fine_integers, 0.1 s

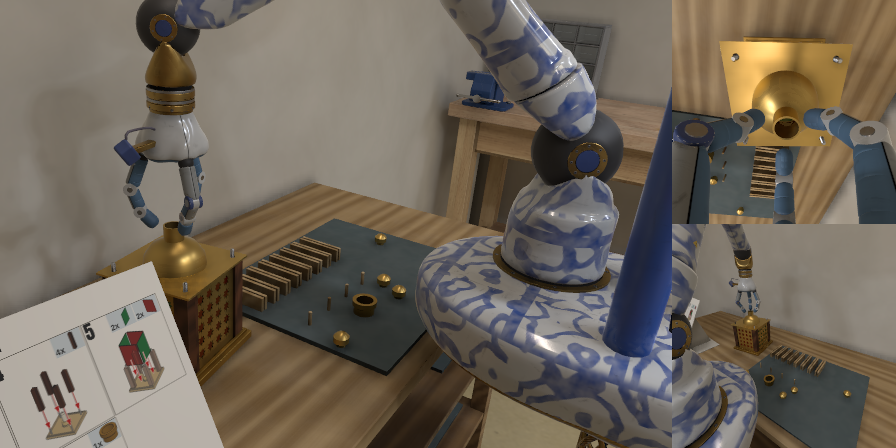R 509 278 218, 2 0 -100, 94 -33 2, 42, tips 0 -28 146, 25 15 147, -25 15 146. Base. Camera -58 820 542, 46 -80 -39, -85 -52 6
50871,27828,21828,25530,18089,200,4175,0,-2850,14642,2488,1477,14686,-2508,1496,14620,0,0,0

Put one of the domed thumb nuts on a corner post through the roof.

50878,27842,23400,25530,18091,194,4200,0,-2854,14651,2469,1480,14691,-2525,1495,14614,-4,8,1
